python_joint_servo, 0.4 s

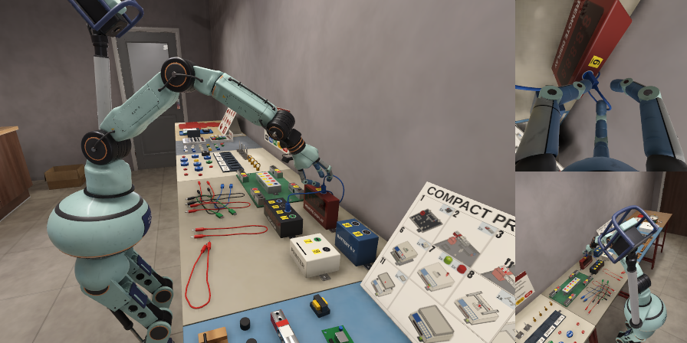R joints 24 40 76 40 26 -57, 695 -244 163, 62 -1 -78, 78 5 62, 33, tips 0 -25 147, 21 12 147, -21 13 147. Torso joints 287. Base. Camera 242 -1034 499, 25 91 -33, 96 -27 -1
arm.servo_j([0.416, 0.702, 1.322, 0.691, 0.456, -0.992])
arm.gripper.move(0.033)
arm.move_thumb(0.000, -0.025, 0.147)
arm.move_index(0.021, 0.012, 0.147)
arm.move_middle(-0.021, 0.013, 0.147)
torso.move(0.287)
base.move(0.000, 0.000, 0.000)

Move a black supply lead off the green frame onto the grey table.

arm.servo_j([0.420, 0.672, 1.326, 0.661, 0.480, -0.959])
